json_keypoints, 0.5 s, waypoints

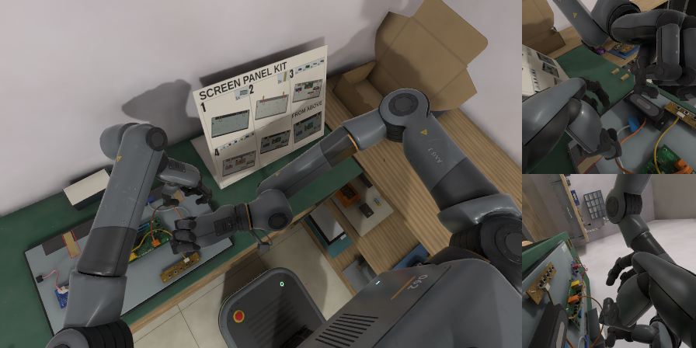R 434 182 114, 56 54 -63, -14 81 57, 11, tips 17 28 107, 26 65 109, 6 44 75, -13 40 67. L 504 132 75, -31 16 -94, 31 95 6, 22, tips 17 -20 108, 26 -74 109, 6 -43 75, -13 -40 67. Base. Camera 280 196 733, 27 -38 -89, -54 -82 18
{"right": {"points": [366.9, 117.1, 189.7, 435.7, 169.4, 105.1, 431.4, 194.2, 122.5], "thumb": [16.7, 27.6, 107.3], "index": [25.6, 65.4, 109.4], "middle": [5.6, 44.0, 74.8], "ring": [-13.1, 40.2, 66.5]}, "left": {"points": [540.8, 112.7, 187.3, 510.1, 152.3, 76.2, 497.0, 112.1, 73.6], "thumb": [17.1, -19.6, 107.7], "index": [26.4, -73.5, 109.2], "middle": [5.6, -43.4, 74.8], "ring": [-13.1, -40.0, 66.6]}, "base": [0.0, 0.0, 0.000]}

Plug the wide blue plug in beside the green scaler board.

{"right": {"points": [366.6, 117.3, 189.8, 435.5, 169.5, 105.1, 431.1, 194.6, 122.7], "thumb": [16.6, 26.9, 107.3], "index": [25.4, 65.8, 109.5], "middle": [5.6, 44.1, 74.1], "ring": [-13.2, 40.1, 66.2]}, "left": {"points": [525.4, 102.9, 153.9, 489.4, 144.0, 45.0, 475.0, 104.2, 43.0], "thumb": [17.8, -19.8, 107.6], "index": [26.7, -73.0, 109.2], "middle": [5.6, -43.5, 74.6], "ring": [-13.2, -40.2, 66.4]}}
